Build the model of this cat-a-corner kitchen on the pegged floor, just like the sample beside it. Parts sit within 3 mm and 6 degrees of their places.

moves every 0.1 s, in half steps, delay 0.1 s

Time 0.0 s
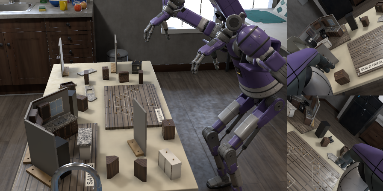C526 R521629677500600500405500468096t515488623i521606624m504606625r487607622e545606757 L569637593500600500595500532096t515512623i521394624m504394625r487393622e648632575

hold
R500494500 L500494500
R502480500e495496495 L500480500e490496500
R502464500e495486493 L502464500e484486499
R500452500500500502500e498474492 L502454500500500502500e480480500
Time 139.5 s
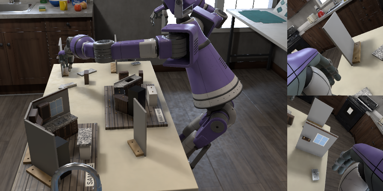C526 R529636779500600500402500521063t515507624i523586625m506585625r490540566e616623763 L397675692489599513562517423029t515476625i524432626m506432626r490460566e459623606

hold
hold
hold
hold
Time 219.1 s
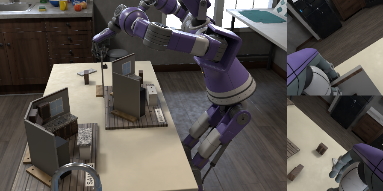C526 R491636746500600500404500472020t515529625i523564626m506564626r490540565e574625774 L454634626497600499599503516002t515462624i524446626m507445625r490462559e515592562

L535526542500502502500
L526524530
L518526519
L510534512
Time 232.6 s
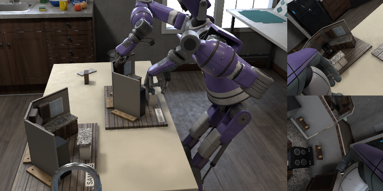C526 R472657657466590527436499423026t516518624i516573625m506545563r490543555e503599738 L515636534500600500600500494021t514471624i524435625m507435626r490460566e603624527

R500510500
R500510500
hold
hold
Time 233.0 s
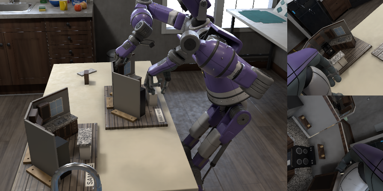C526 R472660657466590527436499423026t516518624i516573625m506545563r490543555e502601738 L515636534500600500600500494021t514471624i524435625m507435626r490460566e603624527

hold
Rt501516497i501484496
R500500500t500506499i500494499
Rt500499500i500501500
R498498500i501501500
R498492500t501498500i501502500
R500484500t500498500i500502500
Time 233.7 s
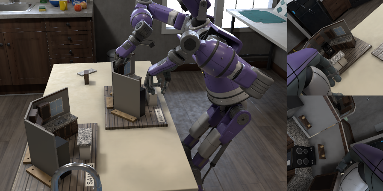C526 R472660657467590527436499423029t515516624i516575625m506545563r490543555e502601738 L515636534500600500600500494021t514471624i524435625m507435626r490460566e603624527

R500470500t500495500i500506500m500500502r500499502
R500460500m500499506r500499505
R500466500i499505500r500498507
R500476500m500500506r500498506
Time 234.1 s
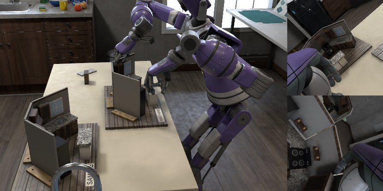C526 R472654658466590527436499423035t516512624i516580625m506544565r490542557e504598738 L515636534500600500600500494021t514471624i524435625m507435626r490460566e603624527

R500488500t499500500m500500506r500499505
Rm500500505r500500504
hold
Rr500500501
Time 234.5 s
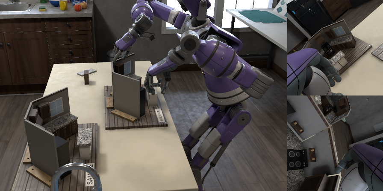C526 R472650658467590527436499423037t515511624i515582625m506544573r490540565e504596739 L515636534500600500600500494021t514471624i524435625m507435626r490460566e603624527

R500498500t500497500i500503500m500500501
R500492500t500492500i500508500
R498484502t500489500i500510500e507484503
R496478503i500508500
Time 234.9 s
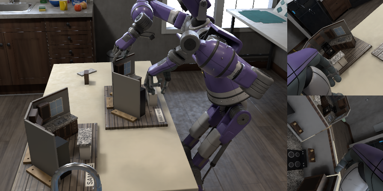C526 R472649658466590527436499423044t515507624i515588625m506544574r490541566e504596739 L515636534500600500600500494021t514471624i524435625m507435626r490460566e603624527

R495472505500498498500
R483464518500492500500
R468460535500488500500
R453476550500482500500
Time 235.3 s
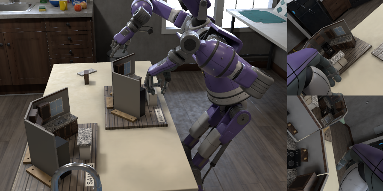C526 R469642660466590525439499421054t515500624i515593625m506544574r490540566e507593741 L515636534500600500600500494021t514471624i524435625m507435626r490460566e603624527

R441494562500476500500
R437514567500474500500
R439524565500476500500
R442530558500478500500e524524528
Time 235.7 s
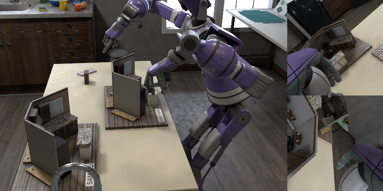C526 R456642674462591519454499411054t515500624i515593625m506544574r490540566e515599753 L515636534500600500600500494021t514471624i524435625m507435626r490460566e603624527

R447532553500478500500 L500500500
R449530553500478502500
R451532552502478502500
R453532550502478500500
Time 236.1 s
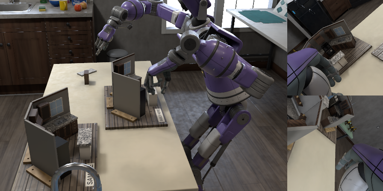C526 R444649685460591512469499405054t515500624i515593625m506544574r490540566e519604757 L515635534500600500600500494021t514471624i524435625m507435626r490460566e603624527

R454532547500480500500
R454534547500480502500
R453538550502478502500
R452542548502478502500
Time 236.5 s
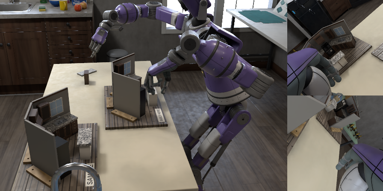C526 R434656696458591506484499401054t515500624i515593625m506544574r490540566e518610757 L515635534500600500600500494021t514471624i524435625m507435626r490460566e603624527

R454548545500478502500
R456558545500476500500
R457564543502476500500
R466574535502480502500e462534458
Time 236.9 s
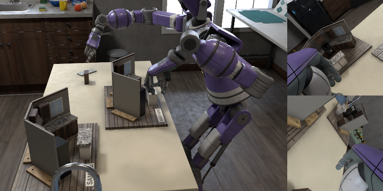C526 R424668706458591498502499400054t515500624i515593625m506544574r490540566e512617752 L515635534500600500600500494021t514471624i524435625m507435626r490460566e603624527

R474580525502486502500e470534461
R487564515502492502500
R495538505
R498516502
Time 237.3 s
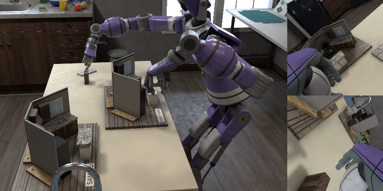C526 R420683710458591495511500401054t515500624i515593625m506544574r490540566e505625744 L515636534500600500600500494021t514471624i524435625m507435626r490460566e603624527

hold
hold
R500508502t500504500i500498500
R500516502t500506500i500496500
R500526500i500496500
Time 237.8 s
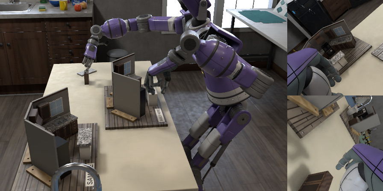C526 R420685711458591495511500401053t515501624i515593625m506544574r490540566e505626743 L515635534500600500600500494021t514471624i524435625m507435626r490460566e603624527

R500532498t500505500i500496500
R500528500t500505500i500496500
R500520500t500505500i500495500
Rt500505500i500495500
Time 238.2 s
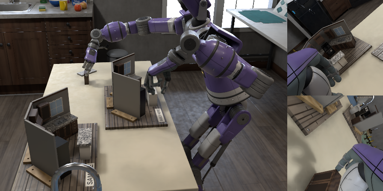C526 R420691711458591495511500401043t515507624i515588625m506544574r490540566e505629742 L515636534500600500600500494021t514471624i524435625m507435626r490460566e603624527

Rt500504500i500495500
R500500500t500504500i500495500
Ri500495500
Rt501503500
Rt501512499i501488499m500500497r500500498
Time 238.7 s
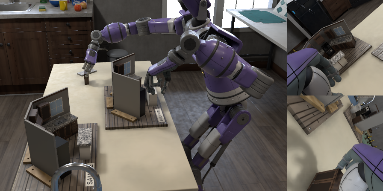C526 R420692711458591495511500401036t514512624i515582625m506544574r490540566e504630742 L515635534500600500600500494021t514471624i524435625m507435626r490460566e603624527

Rt502520497i502480497r500500497
Rt501521497i502479497m500500497
Rt501523496i502477496m500500497r500500497
Rm500500497r500500497
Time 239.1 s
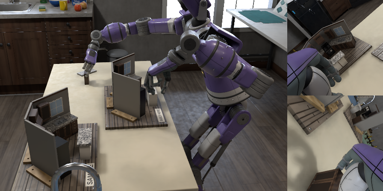C526 R420692711458591496511500401034t515513624i515580625m506544571r490541563e504630742 L515636534500600500600500494021t514471624i524435625m507435626r490460566e603624527

Rm500500497
R500494500m500500497r500500497
R500484500
R500474500i503477496m500500497r500501497
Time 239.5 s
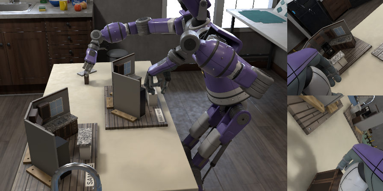C526 R420691711458591496511500401034t515513624i514580625m506544567r490541559e505630742 L515636534500600500600500494021t514471624i524435625m507435626r490460566e603624527

R500468500
R500472502m500500497r500501498
R500480502
R500490500
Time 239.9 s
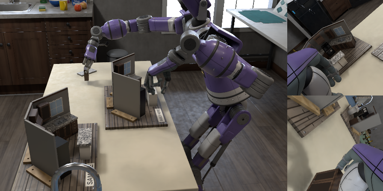C526 R420685711458591496511500401034t515513624i515580625m506544564r490542557e505627743 L515635534500600500600500494021t514471624i524435625m507435626r490460566e603624527

Rm500501499r500502499
hold
hold
R502484500e501486504
R504464497498498500500e502476508
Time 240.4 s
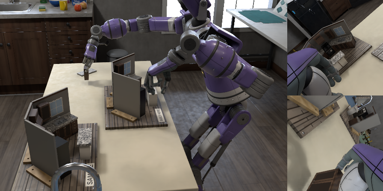C526 R420684711458591496511500401034t515513624i515580625m506545563r490544555e505627744 L515635534500600500600500494021t514471624i524435625m507435626r490460566e603624527

R506432489498494500500
R514410479500492500500
R527400462500486500500
R538398444500480500500
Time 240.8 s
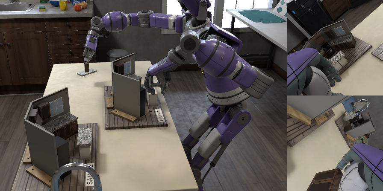C526 R422668707458590493516500401034t515513624i515580625m506545563r490544555e506620746 L515636534500600500600500494021t514471624i524435625m507435626r490460566e603624527

R547410428500478500500e505456505
R555420414500478498500
R560436409500478498500
R561444405500476500500
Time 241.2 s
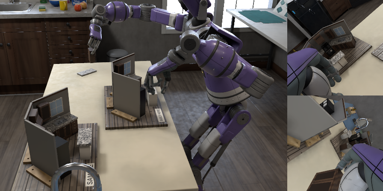C526 R433649690460591487532500405034t515513624i515580625m506545563r490544555e508611748 L515635534500600500600500494021t514471624i524435625m507435626r490460566e603624527

R563448404500476500500e491476485
R564448400500476498500e490470480
R564452400500478498500e485474472
R563452402498478500500e481472467
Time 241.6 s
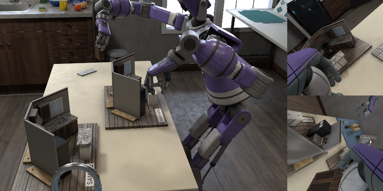C526 R447637668463591480548500412034t515513624i515580625m506545563r490544555e506605744 L515635534500600500600500494021t514471624i524435625m507435626r490460566e603624527

R565452402498478500500e478472459
R565452402500478498500e478468451
R566454400500476498500
R564462400498476500500
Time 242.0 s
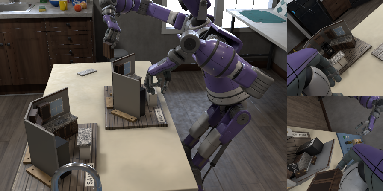C526 R461627646467591474562500422034t515513624i515580625m506545563r490544555e501599735 L515635534500600500600500494021t514471624i524435625m507435626r490460566e603624527

R566478398498478500500e477480435
R563498402500480500500e479484433
R552536419500482500500e479508445
R539570438498484500500e480526461
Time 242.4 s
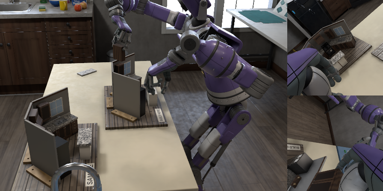C526 R476624624471591469574501433034t515513624i515580625m506545563r490544555e496594721 L515635534500600500600500494021t514471624i524435625m507435626r490460566e603624527

R520588468
R510590488
R502588500500498500500
R500586502e494540503
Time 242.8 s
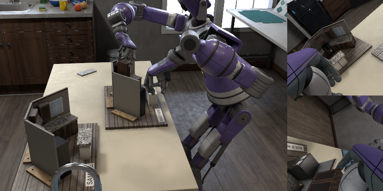C526 R480643617473591467578500437034t515513624i515580625m506545563r490544555e493602716 L515635534500600500600500494021t514471624i524435625m507435626r490460566e603624527

R500564500e496528503
R500538500e498516502
R500520502
hold
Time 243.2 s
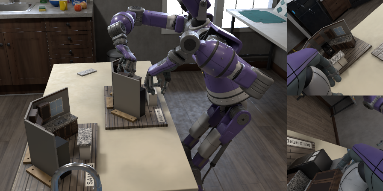C526 R480656618473591467578500438034t515513624i515580625m506545563r490544555e492609716 L515635534500600500600500494021t514471624i524435625m507435626r490460566e603624527

hold
hold
R500500498
R497500494
R494502491
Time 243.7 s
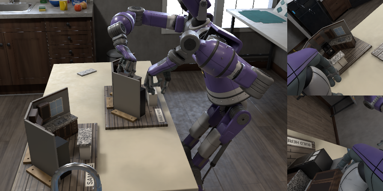C526 R480656617473591467578500438034t515513624i515580625m506545563r490544555e492609716 L515635534500600500600500494021t514471624i524435625m507435626r490460566e603624527

R494504491
R497504494
R500506498
R500510500
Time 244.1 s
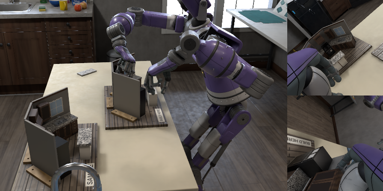C526 R479657616473591467578500438034t515513624i515580625m506545563r490544555e491609714 L515636534500600500600500494021t514471624i524435625m507435626r490460566e603624527

R500512500
R500510498
R500510498
R500508500
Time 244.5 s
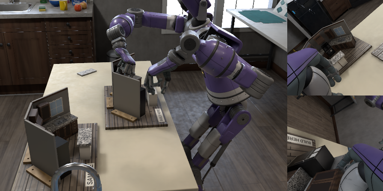C526 R479659616473591467578500438034t515513624i515580625m506545563r490544555e491611714 L515636534500600500600500494021t514471624i524435625m507435626r490460566e603624527

hold
hold
hold
R498500500500500498500t501512499i501488499
Rt501500500i500500501
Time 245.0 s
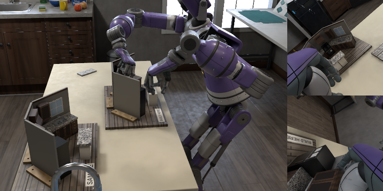C526 R479660616473591467578500438034t515513624i515581625m506545563r490544555e491611714 L515636534500600500600500494021t514471624i524435625m507435626r490460566e603624527

R500500500t500499500i500501500
R500498500t500498500i500501500
R500492500t500498500i500501500
R500486500t500498500i500502500
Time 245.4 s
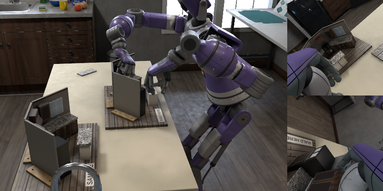C526 R479659616474591467578500438038t515511624i515583626m506545563r490544555e491612714 L515636534500600500600500494021t514471624i524435625m507435626r490460566e603624527

R500478500t500492500i500508500m500499504r500498504
R500472500t500490500i500510500m500498507r500499505
R500468502500502500500m500499509r500499505e502480502
R499470506r500499505e506474509
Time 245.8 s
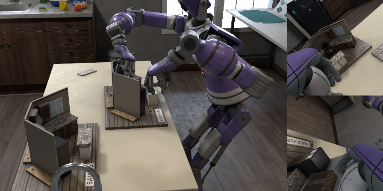C526 R479654616474591467578500437049t515503624i515592626m506543568r490542559e491610714 L515635534500600500600500494021t514471624i524435625m507435626r490460566e603624527

R500470512500504500500m500501504r500499505e507478515
R498470521500506500500m500500502r500499504
R497472539502514498500m500500502r500499503
R497470558504524497500
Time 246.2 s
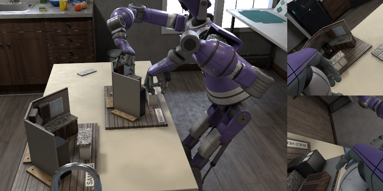C526 R478647620473591468575500434053t515500624i515593626m506543573r490541565e493605717 L515636534500600500600500494021t514471624i524435625m507435626r490460566e603624527

R497476582507540495500e538464582
R496480605508556490500e555460597
R494486617506564489500e567472603
R493494622506568487500e577482603
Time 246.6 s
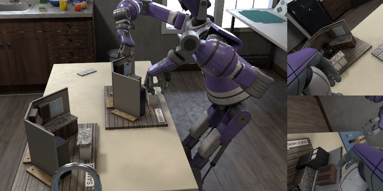C526 R477643640469593483548500412053t515500624i515593626m506543574r490540566e501598734 L515636534500600500600500494021t514471624i524435625m507435626r490460566e603624527

R493498622504568487500e578494589
R491498622503568485500e581508584
R490498626501570485500e586514575
R491502624499568486500
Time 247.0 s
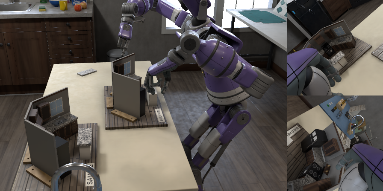C526 R476642668474597500497499400053t515500624i515593626m506543574r490540566e519597755 L515636534500600500600500494021t514471624i524435625m507435626r490460566e603624527

R491504624497568486500
R489514624497570486500
R489532622495570487500
R490552610493568487500
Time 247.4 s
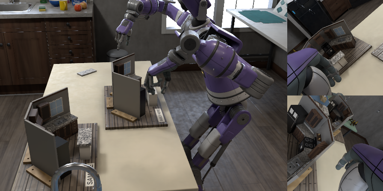C526 R475644696486599507447499415053t515500624i515593626m506543574r490540566e538606769 L515635534500600500600500494021t514471624i524435625m507435626r490460566e603624527

R491576591492568489500
R492594575492568491500
R495598548493560493500
R497600527493552495500
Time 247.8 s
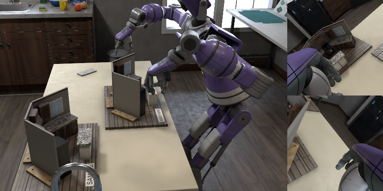C526 R474662715497600504412500452053t515500624i515593626m506543574r490540566e552616774 L515635534500600500600500494021t514471624i524435625m507435626r490460566e603624527

R499602515493540497500
R499594506496526499500
R500570502498514500500
R500544500
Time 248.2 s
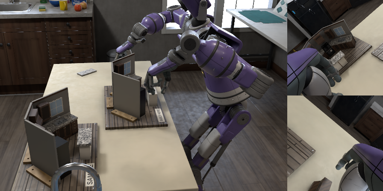C526 R474683717500600500403500477053t515500624i515593626m506543574r490540566e552618774 L515635534500600500600500494021t514471624i524435625m507435626r490460566e603624527

R500520498
hold
hold
hold
R500506502t500505500i500497499
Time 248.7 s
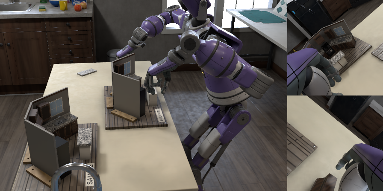C526 R473687717500600500402500478053t515500624i515593626m506543574r490540566e550619773 L515635534500600500600500494021t514471624i524435625m507435626r490460566e603624527

R500516502
R500526500t500505500i500497500
R500532500t500505500i500494500
R500528500t500505500i500494500
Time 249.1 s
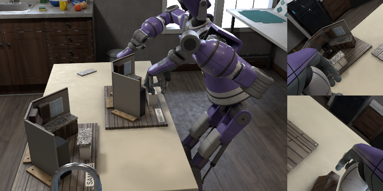C526 R473691717499600500403499478047t515505624i515590625m506543574r490540566e549619773 L515635534500600500600500494021t514471624i524435625m507435626r490460566e603624527

R500520500t500505500
Rt500504500i500495500
Rt500504500i500494500
R500500500t500504500
